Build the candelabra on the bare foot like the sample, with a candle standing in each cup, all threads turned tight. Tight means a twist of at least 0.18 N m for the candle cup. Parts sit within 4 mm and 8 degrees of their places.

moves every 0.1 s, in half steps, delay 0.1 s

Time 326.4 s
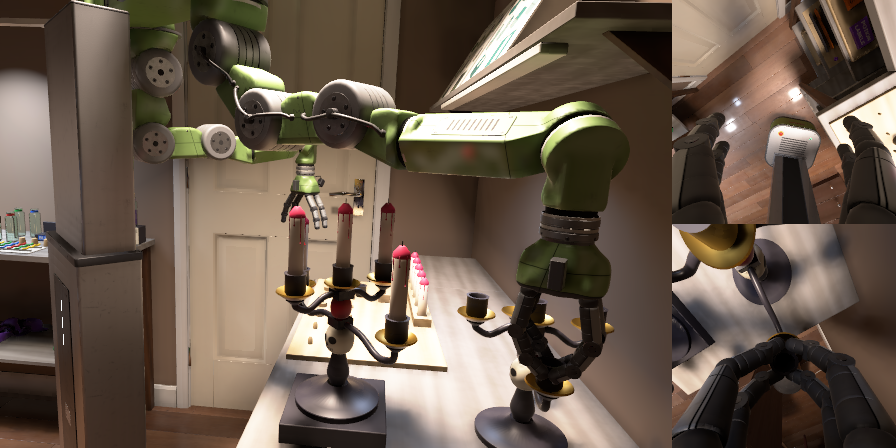C510 R564561375500600500576500435000t520494645i518510646m482508645r482494646e504489424 L475563619500600500577500436126t518574647i518426647m482426647r482574647e414502571

R498496501500628500500
R498496501500626500500
R498496501501626497500
R498496501501628497500
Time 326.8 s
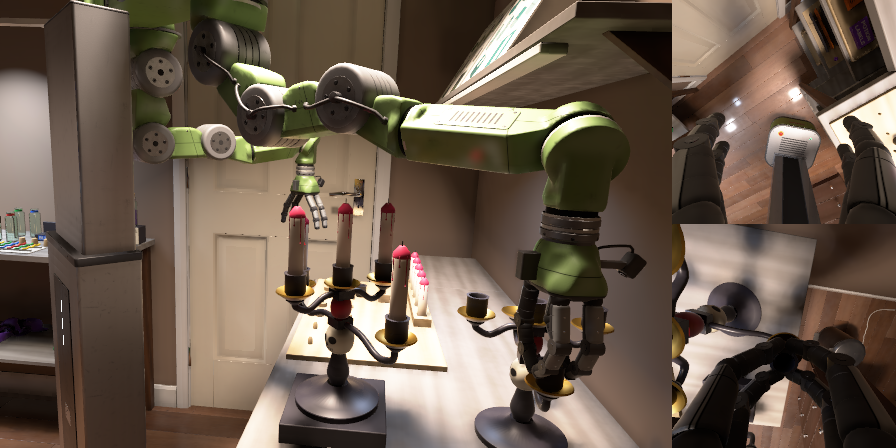C510 R564561375500600500497500400000t520494645i518510646m482508645r482494646e505484424 L475563619500600500577500436126t518574647i518426647m482426647r482574647e415502571

R497496499500628500500
R497496499500628500500i500489495
R497496499500628500500t499502499i500494497m500495498r500506497
R497496499499620498500t499494500i500502499m500504500r500495499
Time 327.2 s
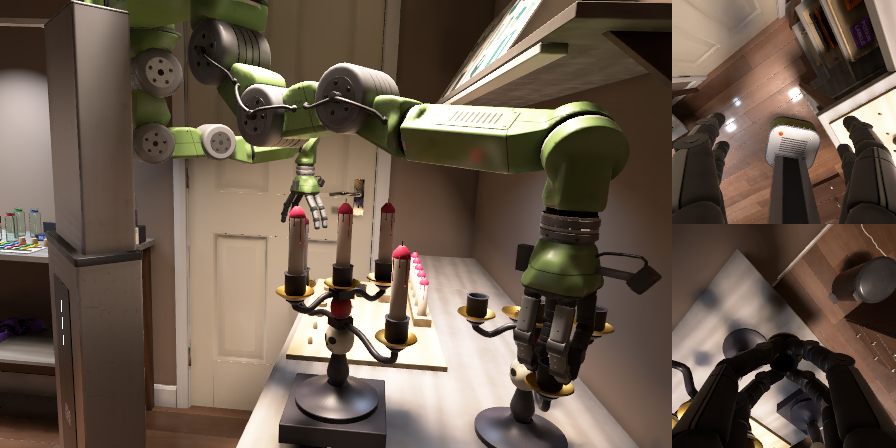C510 R564561376500600500420500440000t520494645i518510646m482508645r482494646e505484424 L475563619500600500577500436126t518574647i518426647m482426647r482574647e414502571

R497496499500578500500t499488501i500508501m500510501r500488501
R497496499500532500500t499487501i500509501m500511501r500487501
Rt499489501i500509501m500511502r500488502
Rt499496501i500504501m500505501r500495501
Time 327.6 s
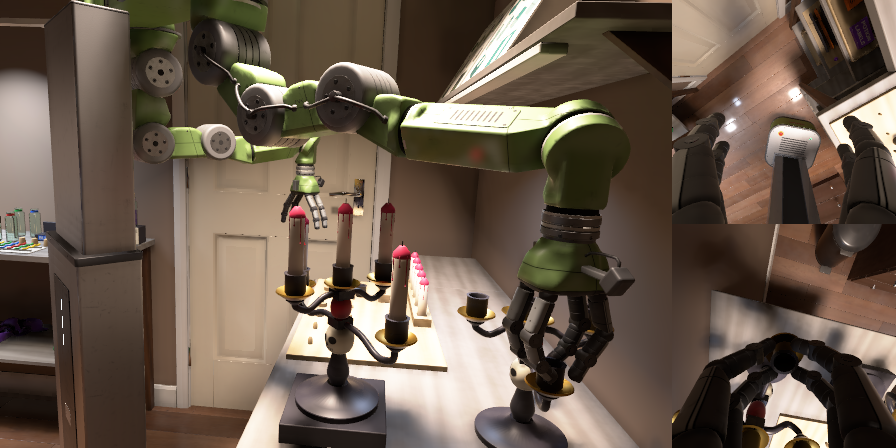C510 R564560375500600500402500482016t519484646i518516646m482515646r482485646e505484424 L475563619500600500577500436126t518574647i518426647m482426647r482574647e414502571

Rt499500500i500501500m500501500r500499500
Rt500502500r500501500
hold
hold
R497498502499450498500
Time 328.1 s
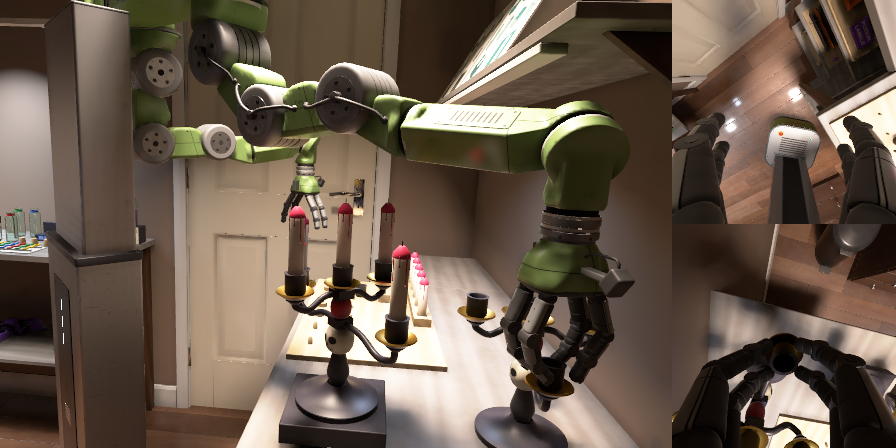C510 R564561375500600500402500482022t518481647i518519647m482520646r482481647e505484424 L475563619500600500577500436126t518574647i518426647m482426647r482574647e414502571

R497498502499400498500
R497498502500374500500
R497498499500374500500
R497498499500374500500
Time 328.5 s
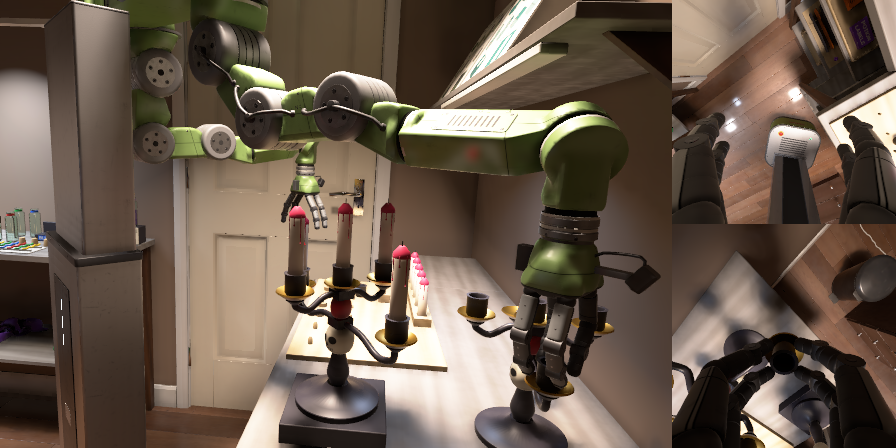C510 R564561376500600500434500425022t518481647i518519647m482520646r482481647e504487424 L475563619500600500577500436126t518574647i518426647m482426647r482574647e414502571

R496498501500374500500
R496498501500372500500
R496498501499372498500
R496498501499374498500
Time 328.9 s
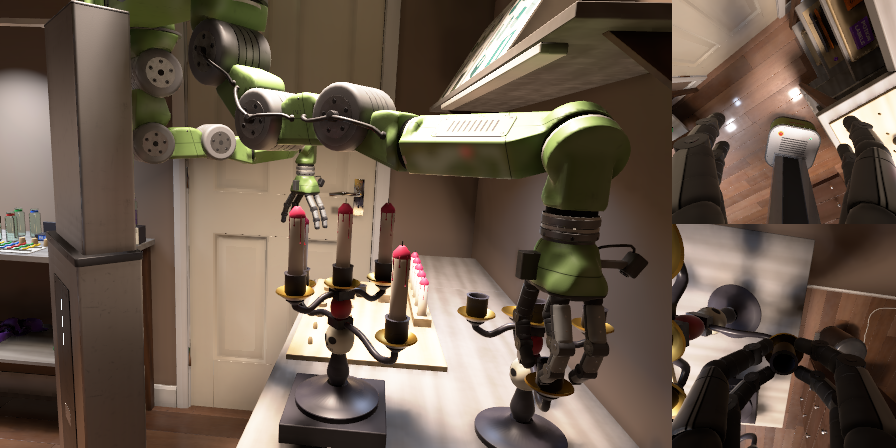C510 R564561375500600500517500401022t518481647i518519647m482520646r482481647e504490424 L475563619500600500577500436126t518574647i518426647m482426647r482574647e414502571

R497498502500374500500
R498496501498372501500
R498498501498372501500
R496498501500374500500
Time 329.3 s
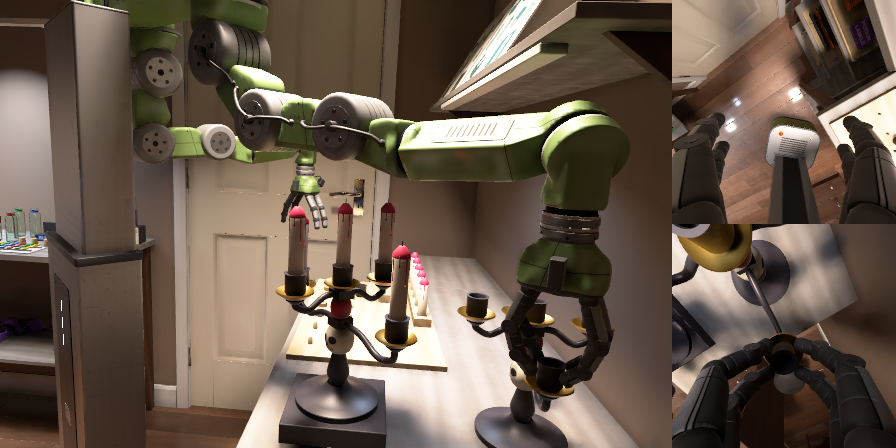C510 R564561375500600500588499452022t518481647i518519647m482520646r482481647e504494425 L475563619500600500577500436126t518574647i518426647m482426647r482574647e414502571

R496498501500372500500
R496498501500372500500
R497498502500374500500
R496496501500374500500
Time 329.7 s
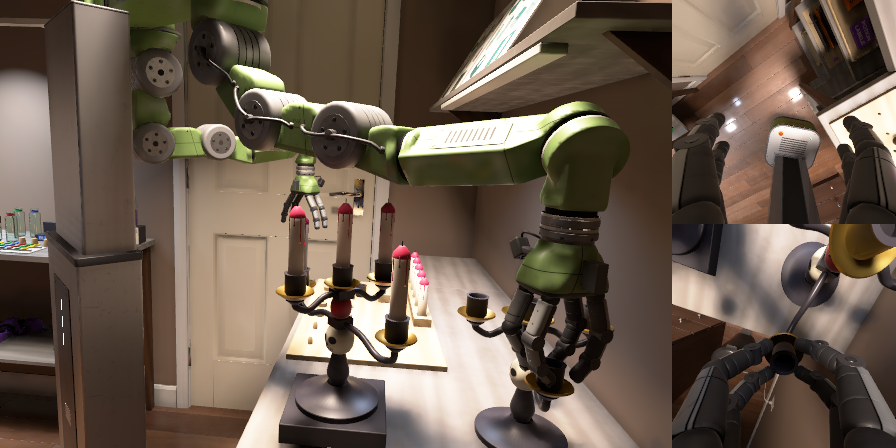C510 R564561376500600500592500538022t518481647i518519647m482520646r482481647e504497425 L475563619500600500577500436126t518574647i518426647m482426647r482574647e414502571

R496498501499372498500
R497498499499372498500
R498498501498374501500
R498496501498372501500
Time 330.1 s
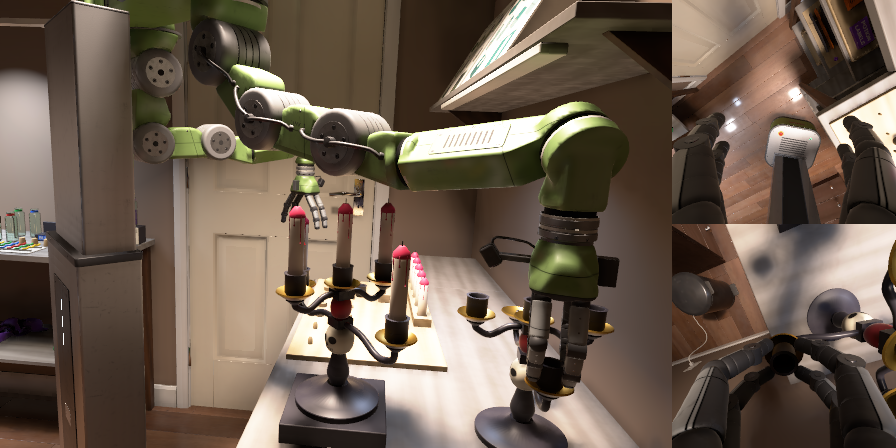C510 R564561376501600500538499592022t518481647i518519647m482520646r482481647e503499425 L475563619500600500577500436126t518574647i518426647m482426647r482574647e414502571

R496498501500372500500t500503500i500497500m500498500r500503500
R496498501500372500500t500505500i500495500m500495500r500505500
R497498499499382498500t500505500r500505500
R498496501499424498500t500505500i500495500m500495500r500505500
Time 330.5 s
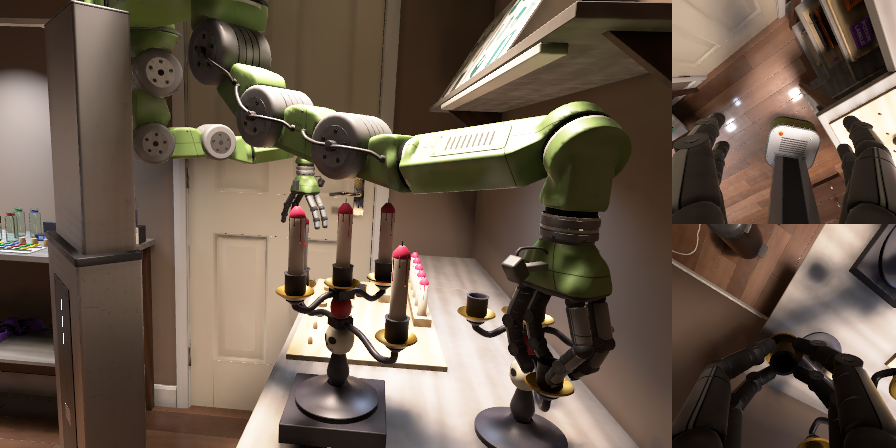C510 R564561375500600500443500582016t518485647i518516647m482517646r482484647e504500424 L475563619500600500577500436126t518574647i518426647m482426647r482574647e414502571

R496498501500468500500t500505500i500495500m500495500r500505500
Rt500505500i500495500m500495500r500505500
Rt500501500i500495500m500495500r500506500e501516502
Rt500502499i500497499m500498499r500503499
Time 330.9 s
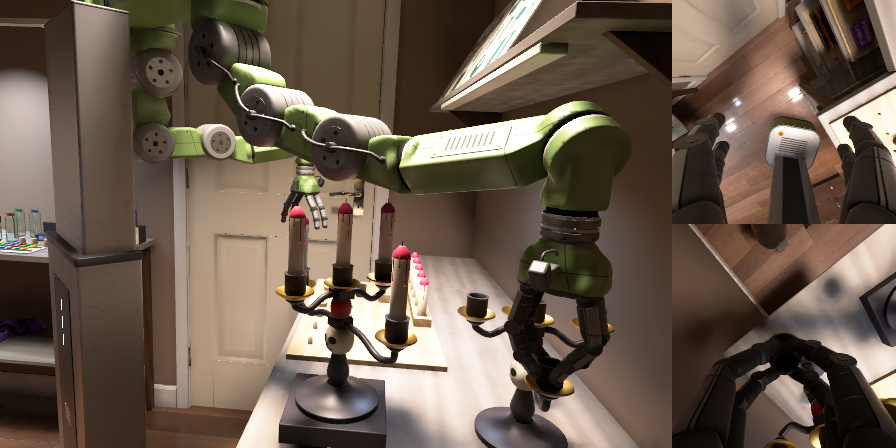C510 R564561375500600500425500566007t518489647i518512647m482513647r482488647e504501424 L475563619500600500577500436126t518574647i518426647m482426647r482574647e414502571

Rt500505498i500493497m500493497r500508497
R497498502500508500500t500509496i500489495m500489495r500512494
R497498502500548500500t500510496i500487494m500487494r500514493
R497496502500594500500t500509496i500487494m500487494
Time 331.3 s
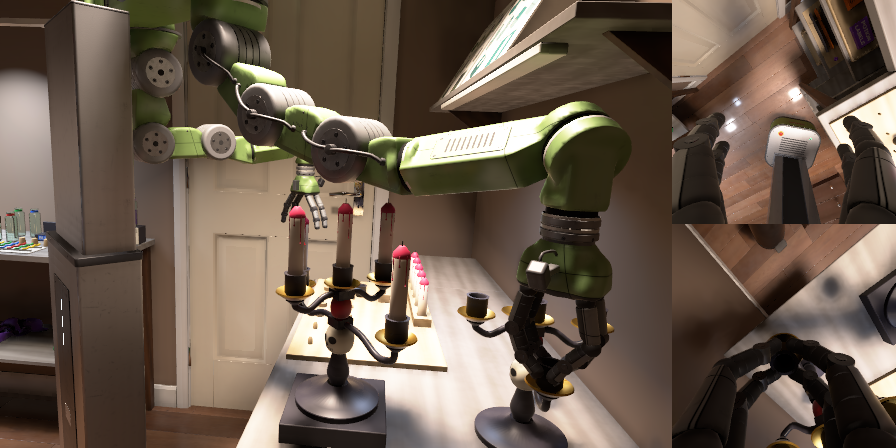C510 R564561375500600500426500568003t519491646i518510646m482511646r482490647e504502424 L475563619500600500577500436126t518574647i518426647m482426647r482574647e414502571

R497496502500620500500m500488495
R496494501500624500500i500489495
R497494499499622498500
R497496499499622498500
